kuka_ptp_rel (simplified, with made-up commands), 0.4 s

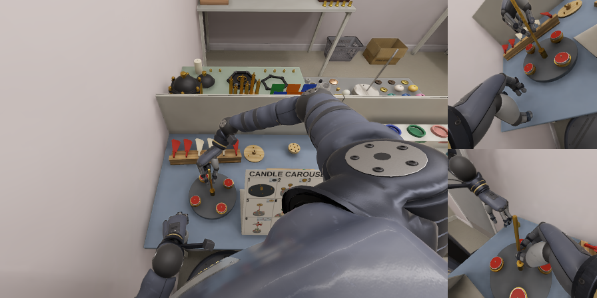R joints 56 45 -99 71 141 -58 -66, 397 -183 899, -57 25 -78, 35 94 4, 0, tips 16 37 124, 16 55 126, 6 45 62, -10 44 55, -22 42 51. L joints -9 15 -51 109 -17 -59 33, 308 -12 849, 0 0 -100, -91 42 0, 44, tips 15 -17 125, 24 -76 126, 6 -76 125, -10 -40 66, -22 -39 59. Torso joints 876. Base. Head -35 55. Camera 109 -42 1576, 46 -33 -82, -58 -81 0

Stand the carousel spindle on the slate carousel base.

R: PTP_REL {A1 0.02, A2 0.03, A3 -0.03, A4 0.05, A5 0.01, A6 0.02, A7 -0.01}
R: GRIP(4.6)
R: SET_thumb({thumb_x -0.2, thumb_y -11.8, thumb_z 2.3})
R: SET_index({index_x -2.5, index_y 12.3, index_z 2.8})
L: GRIP(44.7)
